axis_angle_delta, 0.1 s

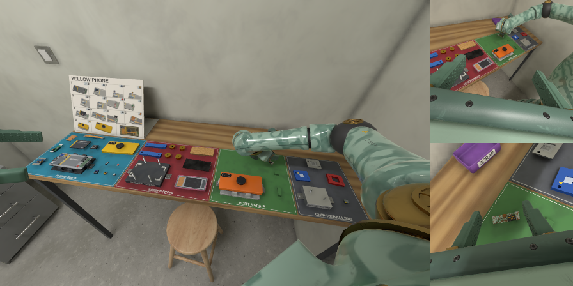R 444 -501 57, 2 -77 -64, -100 -3 0, 67. L 453 142 371, 1 -92 -39, -99 -5 9, 110. Base. Camera 125 -42 568, 64 -37 -67, -50 -87 0

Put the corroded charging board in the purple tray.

right position: 0.0 0.0 -1.1; rotation: 0.13 0.07 -0.99 0.6
base: 0.0 0.0 0.0
